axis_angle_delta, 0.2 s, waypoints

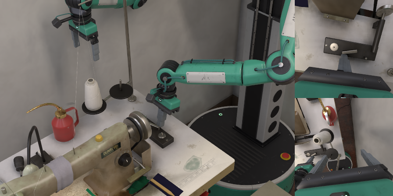R 669 -216 1027, 0 0 -100, 0 -100 0, 110. L 572 68 804, 20 -1 -98, 0 -100 1, 0. Camera 1431 1064 1999, -49 -60 -63, -76 65 -4

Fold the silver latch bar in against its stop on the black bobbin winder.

right position: 0.1 -0.1 -0.1
left position: 1.0 -0.2 0.1; rotation: -0.49 -0.79 -0.38 0.3
